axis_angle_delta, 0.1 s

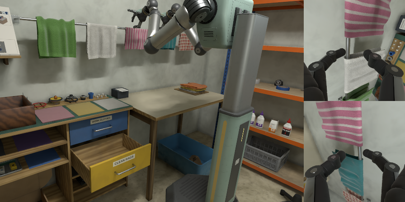R 739 -124 1404, 87 0 -50, 50 -1 87, 33, tips 0 -26 145, 23 102 129, 0 25 147, -23 103 129. L 741 117 1398, 86 0 -50, -50 0 -86, 34, tips 0 27 145, 23 -103 129, 0 -25 146, -23 -102 129. Base. Camera -597 1118 1286, 70 -65 -29, -67 -74 6

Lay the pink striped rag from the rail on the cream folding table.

right position: 1.4 -0.3 -0.4; rotation: -0.01 1.00 0.00 1.1; gripper: 3.7; thumb: 0.0 -0.2 0.1; index: 0.0 0.0 0.0; middle: 0.0 0.2 0.0; ring: 0.0 0.0 0.0
left position: 1.4 -0.4 -0.3; rotation: -0.01 1.00 -0.01 1.1; gripper: 3.7; thumb: 0.0 0.1 0.0; index: 0.0 0.0 0.0; middle: 0.0 -0.2 0.0; ring: 0.0 0.0 0.0
base: 0.0 0.0 0.0
